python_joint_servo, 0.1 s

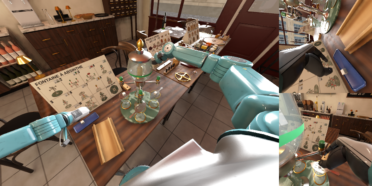R joints 82 55 -77 72 122 -52 -8, 593 -266 199, -19 55 -81, 94 35 2, 12, tips 15 28 124, 15 66 126, 6 44 74. L joints 83 45 -103 109 25 -39 18, 540 137 76, 50 20 -84, -38 93 -1, 14, tips 15 -27 124, 15 -67 126, 7 -43 74. Torso joints 280. Base. Camera 149 -36 573, 60 -30 -74, -45 -89 0
right.servo_j([1.427, 0.961, -1.340, 1.260, 2.121, -0.906, -0.140])
right.gripper.move(0.012)
right.move_thumb(0.015, 0.028, 0.124)
right.move_index(0.015, 0.066, 0.126)
right.move_middle(0.006, 0.044, 0.074)
left.servo_j([1.441, 0.780, -1.803, 1.905, 0.433, -0.678, 0.318])
left.gripper.move(0.014)
left.move_thumb(0.015, -0.027, 0.124)
left.move_index(0.015, -0.067, 0.126)
left.move_middle(0.007, -0.043, 0.074)
torso.move(0.280)
base.move(0.000, 0.000, 0.000)

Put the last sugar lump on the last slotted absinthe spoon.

right.move_thumb(0.015, 0.027, 0.124)
right.move_index(0.015, 0.065, 0.126)
left.servo_j([1.377, 0.861, -1.819, 1.886, 0.273, -0.523, 0.245])
left.move_thumb(0.016, -0.026, 0.124)
